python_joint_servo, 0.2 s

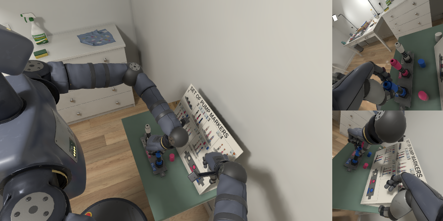R joints 76 52 -92 99 97 -44 -31, 519 -157 203, 0 0 -100, 34 94 0, 45, tips 15 16 124, 23 77 125, 6 77 125, -10 40 66, -22 40 60. L joints 73 7 -105 84 92 -105 -153, 398 56 125, 0 0 -100, 60 -80 0, 17, tips 15 -30 124, 23 -63 125, 7 -62 126, -10 -43 56, -22 -41 51. Torso joints 821. Camera 243 -423 929, 26 63 -73, 91 -41 -3
right.servo_j([1.321, 0.909, -1.614, 1.730, 1.697, -0.773, -0.543])
right.gripper.move(0.045)
right.move_thumb(0.015, 0.016, 0.124)
right.move_index(0.023, 0.077, 0.125)
right.move_middle(0.006, 0.077, 0.125)
right.move_ring(-0.010, 0.040, 0.066)
right.move_little(-0.022, 0.040, 0.060)
left.servo_j([1.282, 0.129, -1.835, 1.464, 1.599, -1.832, -2.664])
left.gripper.move(0.017)
left.move_thumb(0.015, -0.030, 0.124)
left.move_index(0.023, -0.063, 0.125)
left.move_middle(0.007, -0.062, 0.126)
left.move_ring(-0.010, -0.043, 0.056)
left.move_little(-0.022, -0.041, 0.051)
torso.move(0.821)

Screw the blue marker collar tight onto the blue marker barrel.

right.move_index(0.024, 0.076, 0.125)
right.move_ring(-0.010, 0.040, 0.065)
right.move_little(-0.021, 0.039, 0.059)
left.servo_j([1.281, 0.130, -1.835, 1.464, 1.599, -1.832, -2.664])
left.gripper.move(0.002)
left.move_thumb(0.015, -0.045, 0.119)
left.move_index(0.023, -0.056, 0.123)
left.move_middle(0.006, -0.054, 0.122)
left.move_ring(-0.011, -0.042, 0.056)
left.move_little(-0.021, -0.041, 0.052)
